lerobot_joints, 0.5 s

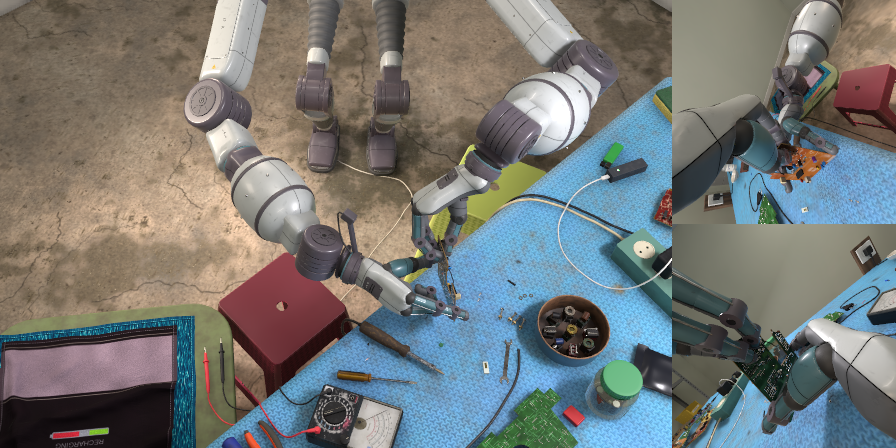R joints 107 12 -61 58 127 -33 5, 979 211 88, -26 93 -24, 94 30 14, 85, tips 21 -14 152, 21 129 153, 8 54 93. L joints 117 38 -50 83 80 -76 -50, 950 188 174, 41 12 -90, -21 98 3, 0, tips 21 -48 153, 29 -64 154, 6 -64 155. Torso joints 168. Camera 1746 44 1397, -56 -3 -83, -6 100 0
{"right_j1.pos": 107.1, "right_j2.pos": 12.4, "right_j3.pos": -61.1, "right_j4.pos": 58.4, "right_j5.pos": 127.1, "right_j6.pos": -32.6, "right_j7.pos": 4.9, "right_grip.pos": 72, "right_thumb_x.pos": 21.4, "right_thumb_y.pos": -13.9, "right_thumb_z.pos": 151.8, "right_index_x.pos": 21.5, "right_index_y.pos": 129.4, "right_index_z.pos": 152.5, "right_middle_x.pos": 8.4, "right_middle_y.pos": 54.5, "right_middle_z.pos": 93.1, "left_j1.pos": 117.1, "left_j2.pos": 38.1, "left_j3.pos": -50.2, "left_j4.pos": 82.9, "left_j5.pos": 80.3, "left_j6.pos": -76.3, "left_j7.pos": -49.5, "left_grip.pos": 0, "left_thumb_x.pos": 20.9, "left_thumb_y.pos": -47.9, "left_thumb_z.pos": 153.0, "left_index_x.pos": 28.5, "left_index_y.pos": -64.3, "left_index_z.pos": 154.3, "left_middle_x.pos": 5.9, "left_middle_y.pos": -64.4, "left_middle_z.pos": 154.5, "t1.pos": 168.5}

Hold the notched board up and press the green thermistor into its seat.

{"right_j1.pos": 107.0, "right_j2.pos": 12.7, "right_j3.pos": -61.2, "right_j4.pos": 58.9, "right_j5.pos": 127.0, "right_j6.pos": -32.4, "right_j7.pos": 5.2, "right_grip.pos": 62, "right_thumb_x.pos": 21.4, "right_thumb_y.pos": -7.7, "right_thumb_z.pos": 152.9, "right_index_x.pos": 21.5, "right_index_y.pos": 119.5, "right_index_z.pos": 154.5, "right_middle_x.pos": 8.4, "right_middle_y.pos": 54.2, "right_middle_z.pos": 93.1, "left_j1.pos": 117.1, "left_j2.pos": 38.1, "left_j3.pos": -50.1, "left_j4.pos": 83.0, "left_j5.pos": 80.3, "left_j6.pos": -76.3, "left_j7.pos": -49.6, "left_grip.pos": 0, "left_thumb_x.pos": 24.5, "left_thumb_y.pos": -78.0, "left_thumb_z.pos": 140.0, "left_index_x.pos": 28.9, "left_index_y.pos": -44.9, "left_index_z.pos": 145.5, "left_middle_x.pos": 6.9, "left_middle_y.pos": -55.4, "left_middle_z.pos": 150.5, "t1.pos": 168.5}
